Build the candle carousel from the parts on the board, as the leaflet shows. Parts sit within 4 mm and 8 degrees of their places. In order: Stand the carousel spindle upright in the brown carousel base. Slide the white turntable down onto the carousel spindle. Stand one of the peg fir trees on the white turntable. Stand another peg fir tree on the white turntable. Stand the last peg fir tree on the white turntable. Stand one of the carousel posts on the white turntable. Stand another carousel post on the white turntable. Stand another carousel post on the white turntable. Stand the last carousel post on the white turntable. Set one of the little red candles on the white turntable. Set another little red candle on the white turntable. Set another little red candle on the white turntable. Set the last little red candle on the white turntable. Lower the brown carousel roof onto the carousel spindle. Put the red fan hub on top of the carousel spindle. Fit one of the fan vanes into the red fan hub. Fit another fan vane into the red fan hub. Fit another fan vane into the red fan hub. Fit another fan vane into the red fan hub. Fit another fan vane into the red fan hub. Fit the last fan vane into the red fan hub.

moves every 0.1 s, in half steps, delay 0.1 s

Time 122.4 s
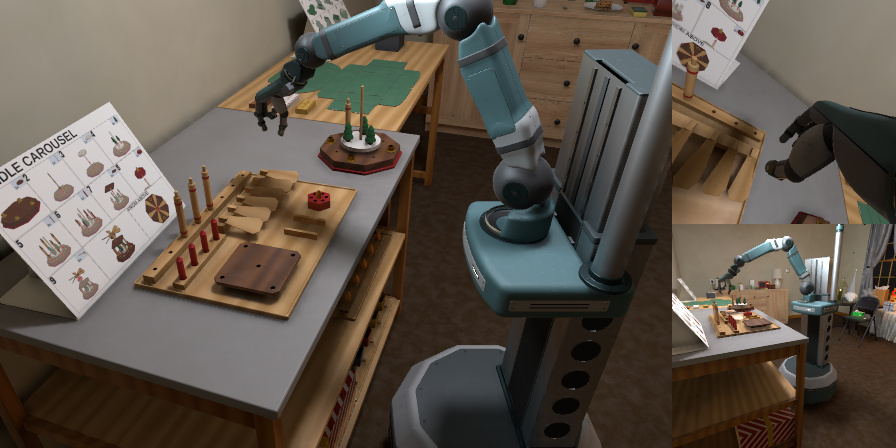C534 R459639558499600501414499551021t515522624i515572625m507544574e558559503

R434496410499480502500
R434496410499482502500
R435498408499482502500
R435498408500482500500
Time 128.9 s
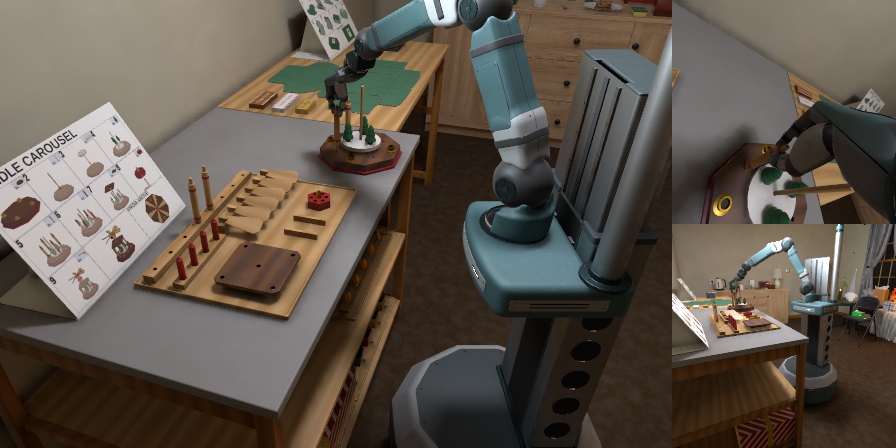C534 R501644600499600501441498580004t515533624i516558625m507545562e570558513

R497510500
R498510499
R500510500
R500512500
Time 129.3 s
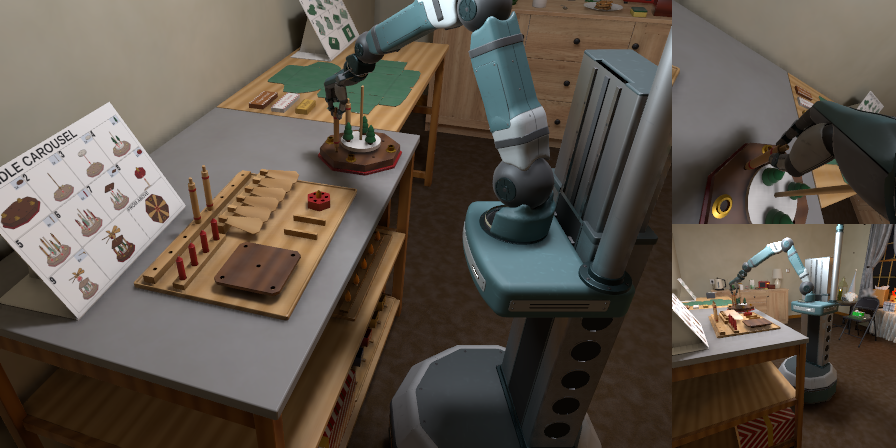C534 R501646600499600503440497580004t515533624i516558625m507545562e569558513

R500512500
R500510500
R500510500
R500510500
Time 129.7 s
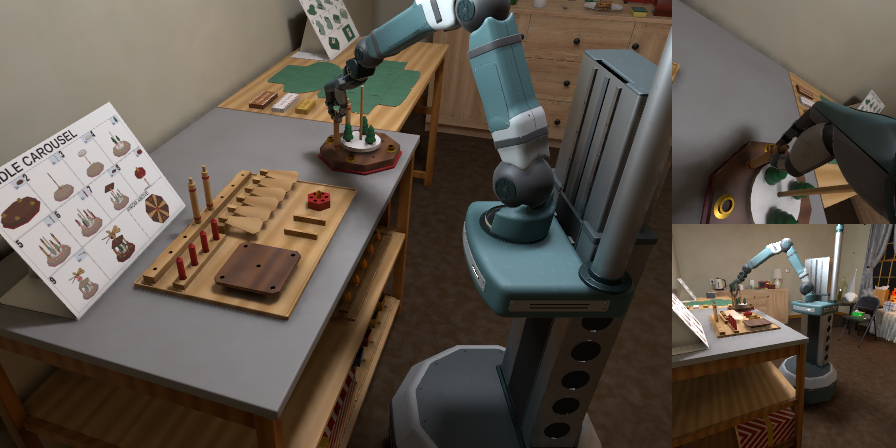C534 R501648600499600503440497580004t515533624i516558625m507545562e569558514

hold
hold
hold
hold
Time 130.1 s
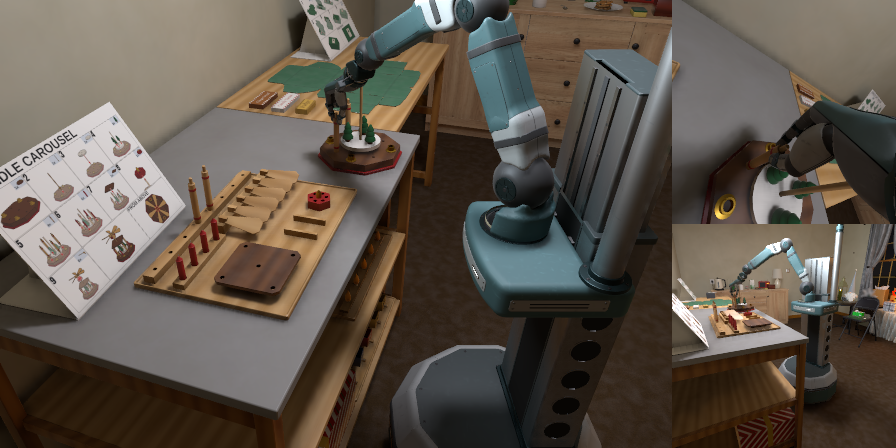C534 R501650600499600503440497580004t515533624i516558625m507545562e569559514

hold
hold
Rt501505499i501494499
R500498500t500499500i500501500
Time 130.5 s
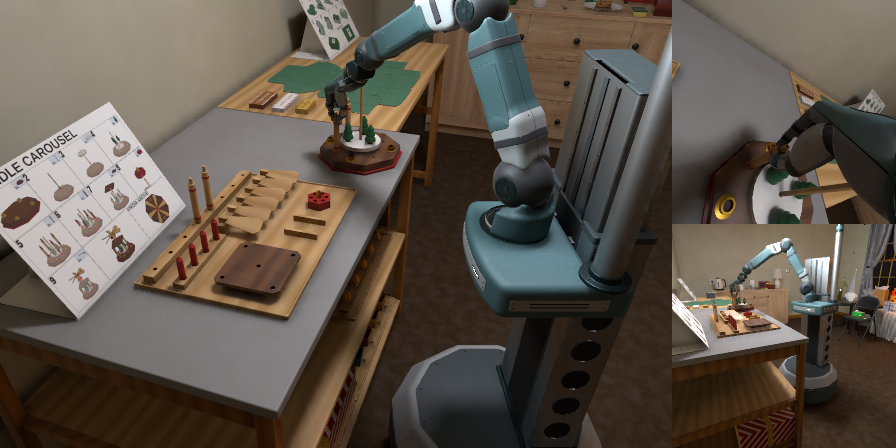C534 R501650600499600503440497580004t515533624i516558625m507545562e569559514

Rt500498500i500502500
R500496500t500496500i500504500
R500482500t500490500i499512500m500499503
R498470496500500500500m500499504
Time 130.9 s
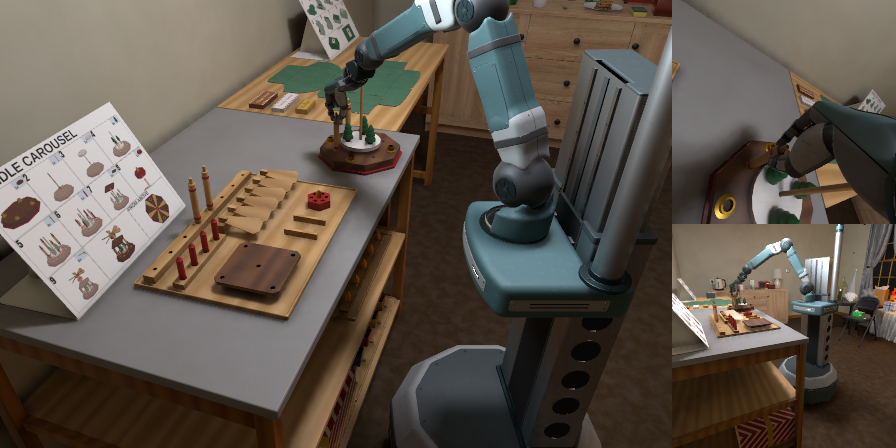C534 R501650600499600503440497580008t515530624i516561626m507545562e569559514

R482464480500496500500t500495500m500498508
R463466459500490500500i500502499m499499507
R443478438500484500500m499500506
R429490424498480499500m500501504
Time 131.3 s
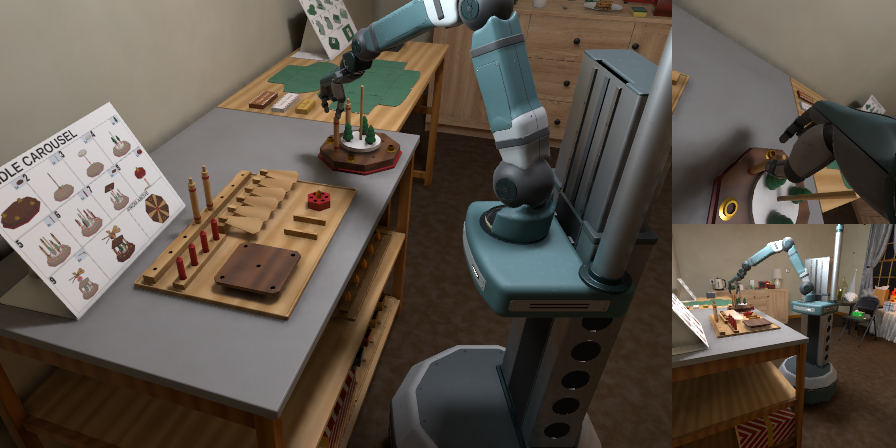C534 R498643597498600503438497578020t515523624i515572626m507543569e570557511

R422496416498478499500m500500502
R420496415500478500500i500500501m500500502
R421494414499478502500m500500501
R421494414499480502500
